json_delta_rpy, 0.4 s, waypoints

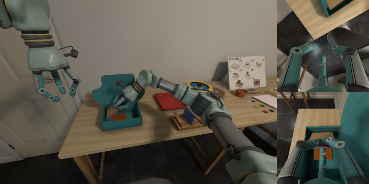R 581 29 113, 0 74 -67, 87 -33 -37, 4, tips 0 -10 144, 6 0 145, -12 6 146. L 450 185 295, 0 0 -100, 0 -100 0, 35, tips 0 26 147, 22 -12 146, -22 -13 147. Camera 115 -15 481, 84 -15 -52, -18 -98 0

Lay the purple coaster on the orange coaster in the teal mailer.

{"right": {"position": {"x": 0.5, "y": -8.1, "z": -52.0}, "rotation": {"roll": -3.6, "pitch": 0.0, "yaw": 0.3}, "grip": 0.00, "thumb": {"thumb_x": 0.0, "thumb_y": 8.0, "thumb_z": -4.2}, "index": {"index_x": -14.3, "index_y": -5.1, "index_z": -9.4}, "middle": {"middle_x": 17.6, "middle_y": -9.1, "middle_z": -10.8}}, "left": {"position": {"x": 0.0, "y": -0.8, "z": 0.1}, "rotation": {"roll": 0.1, "pitch": 0.0, "yaw": -0.1}, "grip": 0.25, "thumb": {"thumb_x": 0.0, "thumb_y": 0.1, "thumb_z": 0.1}, "index": {"index_x": 0.3, "index_y": -0.3, "index_z": 0.1}, "middle": {"middle_x": -0.3, "middle_y": -0.3, "middle_z": 0.1}}}
